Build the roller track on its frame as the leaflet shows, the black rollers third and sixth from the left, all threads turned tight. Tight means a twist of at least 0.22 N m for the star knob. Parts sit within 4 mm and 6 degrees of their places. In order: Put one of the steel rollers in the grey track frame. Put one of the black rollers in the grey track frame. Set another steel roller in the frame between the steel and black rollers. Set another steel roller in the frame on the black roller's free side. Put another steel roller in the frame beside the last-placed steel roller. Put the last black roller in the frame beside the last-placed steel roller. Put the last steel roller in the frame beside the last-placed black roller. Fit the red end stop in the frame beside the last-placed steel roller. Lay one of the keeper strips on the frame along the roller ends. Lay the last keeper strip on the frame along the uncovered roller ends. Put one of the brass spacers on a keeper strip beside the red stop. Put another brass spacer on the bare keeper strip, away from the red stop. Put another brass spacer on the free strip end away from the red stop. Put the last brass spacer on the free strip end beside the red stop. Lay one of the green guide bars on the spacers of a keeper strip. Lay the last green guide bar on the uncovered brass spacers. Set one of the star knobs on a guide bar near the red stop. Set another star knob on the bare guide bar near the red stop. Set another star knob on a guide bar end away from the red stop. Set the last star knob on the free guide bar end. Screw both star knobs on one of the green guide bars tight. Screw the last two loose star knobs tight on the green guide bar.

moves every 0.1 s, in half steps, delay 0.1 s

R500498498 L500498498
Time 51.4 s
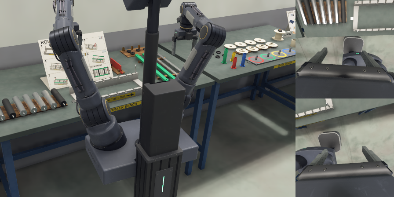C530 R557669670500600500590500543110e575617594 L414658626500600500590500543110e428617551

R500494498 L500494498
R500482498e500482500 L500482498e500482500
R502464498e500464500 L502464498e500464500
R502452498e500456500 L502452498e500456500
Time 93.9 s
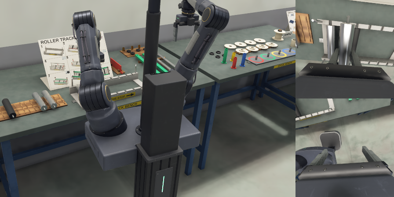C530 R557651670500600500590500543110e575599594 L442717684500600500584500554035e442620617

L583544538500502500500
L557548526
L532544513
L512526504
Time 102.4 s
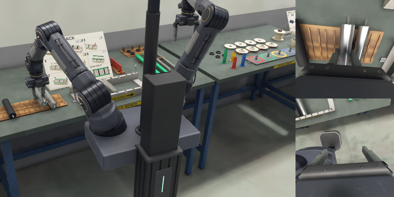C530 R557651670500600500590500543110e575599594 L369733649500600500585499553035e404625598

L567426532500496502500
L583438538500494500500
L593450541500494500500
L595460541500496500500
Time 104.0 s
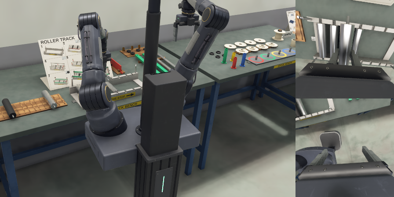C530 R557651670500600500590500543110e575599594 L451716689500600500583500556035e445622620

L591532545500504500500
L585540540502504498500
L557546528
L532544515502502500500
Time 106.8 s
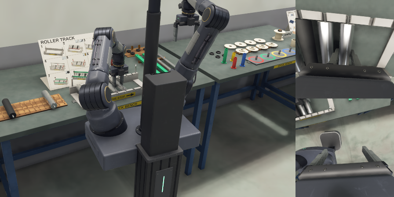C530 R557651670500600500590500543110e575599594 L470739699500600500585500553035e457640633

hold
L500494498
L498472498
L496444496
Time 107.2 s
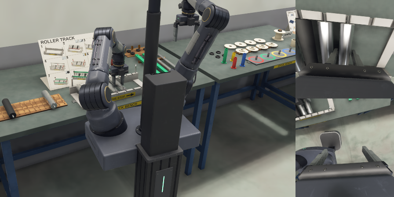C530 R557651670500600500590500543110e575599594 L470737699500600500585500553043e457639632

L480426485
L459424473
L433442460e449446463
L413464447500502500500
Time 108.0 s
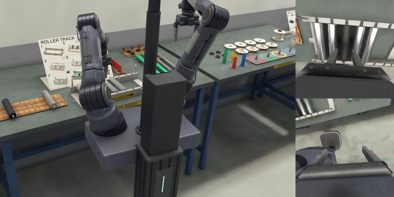C530 R557651670500600500590500543110e575599594 L444720683500600500585500552043e441621618

L406500445500502500500
L406502445
L404504445
L405502447
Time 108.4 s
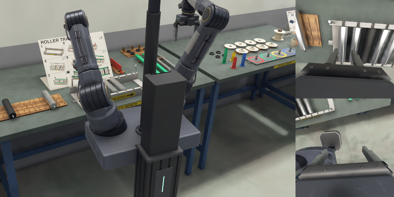C530 R557651670500600500590500543110e575599594 L420721670500600500586500551043e427616607

L403502447
L405502449
L403504449
L405504451
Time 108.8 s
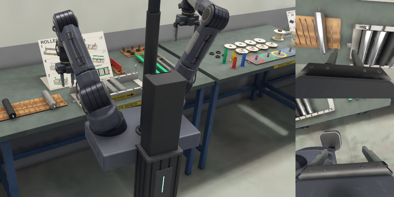C530 R557651670500600500590500543110e575599594 L399722659500600500586500551043e417615600

L401504451500498500500
L403506451
L401508449
L403510451
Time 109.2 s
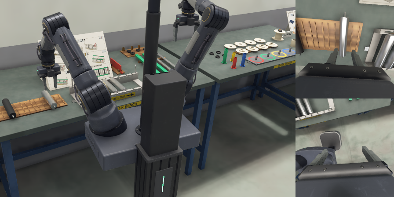C530 R557651670500600500590500543110e575599594 L380723650501600500586499552043e410617595

L405512451
L405514451
L405516451500498502500
L403518451
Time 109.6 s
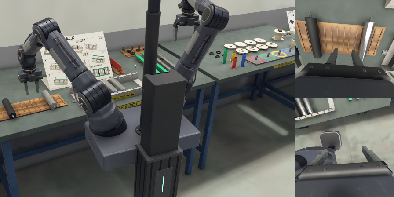C530 R557651670500600500590500543110e575599594 L359726640500600500585500552043e401622591

L407516451
L411516453
L425514460
L447510472
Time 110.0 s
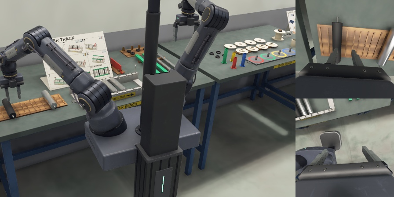C530 R557651670500600500590500543110e575599594 L338730629500600500585500552043e392630588

L472504485
hold
L502498498
hold
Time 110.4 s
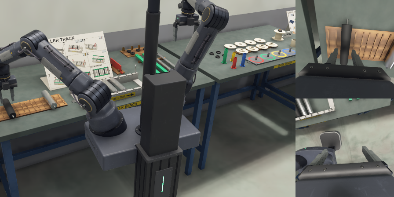C530 R557651670500600500590500543110e575599594 L333732627500600500585500552043e389635587

hold
hold
L504498500
hold
hold
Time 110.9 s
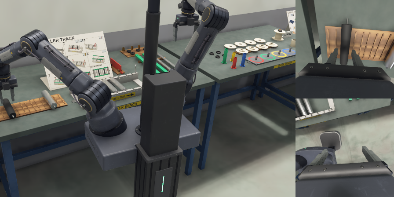C530 R557651670500600500590500543110e575599594 L333732627500600500585500552043e389634587

L502498500
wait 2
L502516500500498500500
L502534500
L502538498
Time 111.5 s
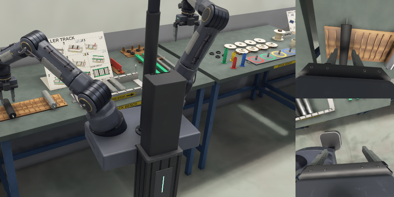C530 R557651670500600500590500543110e575599594 L333736627500600500585500553043e388636588

L502534498
L502532498
L500526498
L500516498
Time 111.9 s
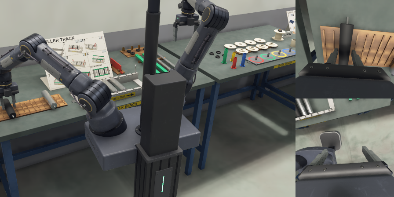C530 R557651670500600500590500543110e575599594 L333743627500600500585500553043e386640589

hold
hold
L502496500500500500483
hold
hold
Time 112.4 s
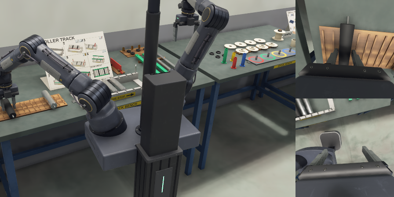C530 R557651670500600500590500543110e575599594 L333743627500600500585500553043e386641589

L502498498
hold
hold
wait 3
L506470500
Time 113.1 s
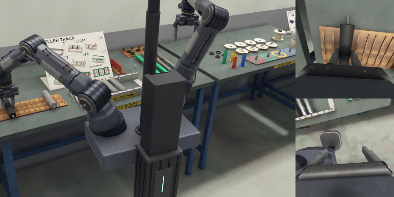C530 R557651670500600500590500543110e575599594 L333743627500600500585500553035e386641589

L514442504
L537426519500502500500
L565428532500504500500
L583440542
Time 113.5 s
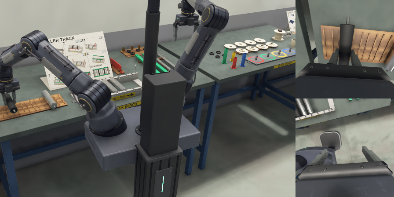C530 R557651670500600500590500543110e575599594 L339732630500600500585500552035e393630588

L591454547500504500500
L593464549
L597468551500504498500
L595474547500506500500
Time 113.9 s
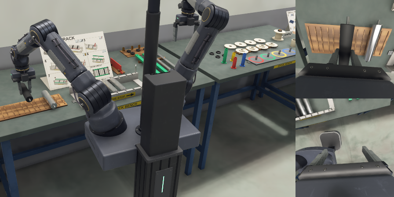C530 R557651670500600500590500543110e575599594 L356723640500600500586500551035e400622590

L597476549
L595476549500504500500
L597478551
L597480551500502498500
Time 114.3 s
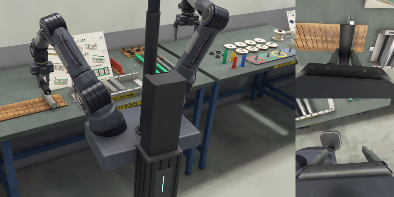C530 R557651670500600500590500543110e575599594 L380718652499600500588501547035e411616594

L599480551500502498500
L597482549
L597484551
L595488551
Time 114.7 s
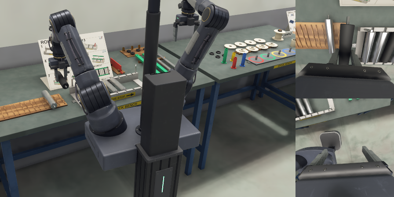C530 R557651670500600500590500543110e575599594 L401714663500600500589500546035e420614600

L597492551502498500500
L595494551502494500500
L597496551500494500500
L597502551500496500500
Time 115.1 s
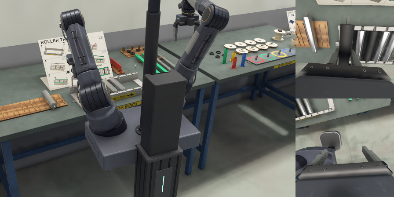C530 R557651670500600500590500543110e575599594 L419713674500600500588500548035e427615606

L597504551500496500500
L595504547
L597506547502498498500
L597508547502498498500
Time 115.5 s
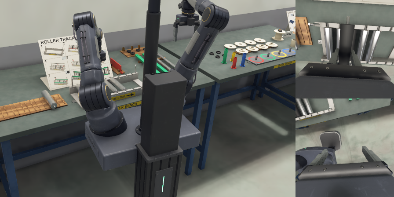C530 R557651670500600500590500543110e575599594 L443714687500600499586501551035e441621618

L599510549502498500500
L597514547
L593518547
L589528545500498500500
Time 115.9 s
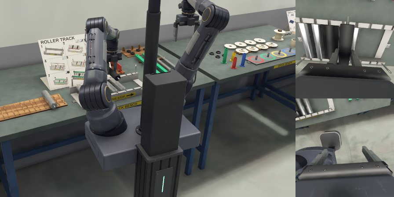C530 R558651670500600500590500543110e575599594 L463717697500600500585500552035e451628625

L583538538
L559544528
L532542515
L512524504502500498500
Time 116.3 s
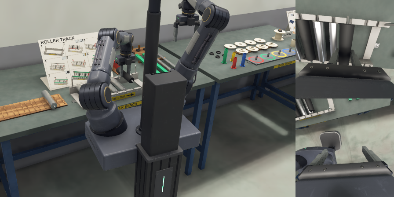C530 R558651670500600500590500543110e575599594 L480726705499600499585501553035e463642633

hold
L498496496
hold
L498500498
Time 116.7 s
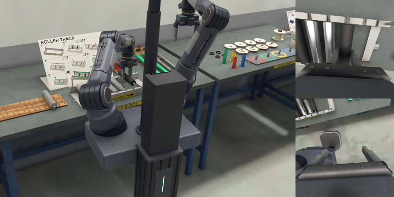C530 R557651670500600500590500543110e575599594 L482729706500600500585500553035e464645634

L496508498
L496518498
L496522496
L496520496
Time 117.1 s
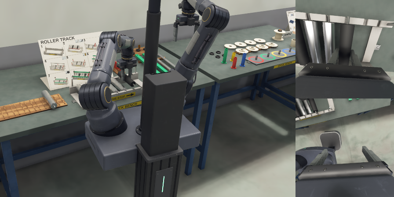C530 R557651670500600500590500543110e575599594 L481732706500600500585500553035e464646635

L498518498
L498516498
L498516498
L498516496
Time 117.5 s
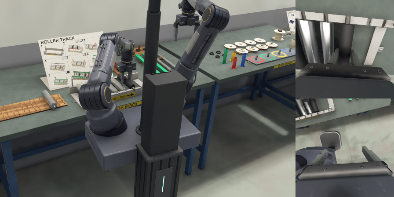C530 R558651670500600500590500543110e575599594 L481736706500600500585500553035e464648636

L500508498
hold
hold
hold
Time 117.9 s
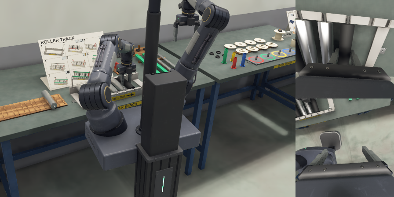C530 R557651670500600500590500543110e575599594 L481739706500600500585500553035e464649636

hold
L498498496
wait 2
L498500496500500500510
L498500496500500500508
hold
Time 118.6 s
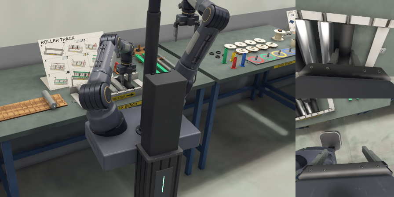C530 R558651670500600500590500543110e575599594 L481739706500600500585500553035e464649636

hold
L498494498
L500472498
L498446496
